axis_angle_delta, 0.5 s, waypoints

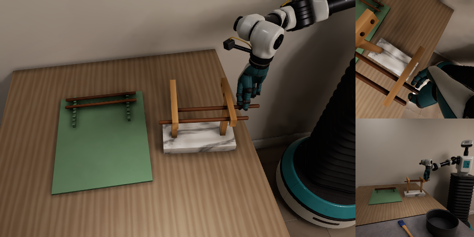R 471 -594 195, 70 12 -70, -66 -27 -70, 21, tips 15 31 125, 21 68 126, 3 67 126, -10 40 66, -21 39 59. Base. Camera 1159 -615 924, -61 -17 -77, -28 96 1

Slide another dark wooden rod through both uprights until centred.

position: -1.6 7.1 1.0; rotation: 0.48 -0.30 0.82 0.1; gripper: 2.5; thumb: 0.0 -0.4 -0.1; index: 0.2 -0.1 -0.1; middle: 0.2 0.0 0.0; ring: 0.0 0.0 0.0; little: 0.0 0.0 0.0
base: 0.0 0.0 0.0
